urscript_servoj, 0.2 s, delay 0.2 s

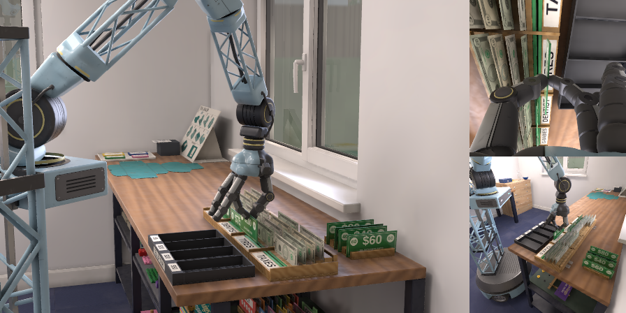R joints 51 42 33 115 -35 36 -138, 582 -235 118, -3 4 -100, -80 59 5, 0, tips 0 -11 175, 30 102 174, 0 9 178, -30 98 175. Torso joints 517. Base. Camera -819 -1223 539, 79 59 -15, 60 -80 0
servoj([0.8889, 0.7257, 0.5704, 2.0158, -0.6111, 0.6279, -2.4119])
rq_move(255)
set_thumb([0.000, -0.011, 0.175])
set_index([0.030, 0.102, 0.174])
set_middle([0.000, 0.009, 0.178])
set_ring([-0.030, 0.098, 0.175])
set_torso([0.517])
set_base([0.000, 0.000, 0.0000])

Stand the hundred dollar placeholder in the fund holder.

servoj([0.8861, 0.7537, 0.5729, 1.9664, -0.6029, 0.6719, -2.4299])
set_thumb([0.000, 0.000, 0.170])
set_index([0.030, 0.108, 0.170])
set_middle([0.000, -0.010, 0.169])
set_base([0.000, 0.000, -0.0001])
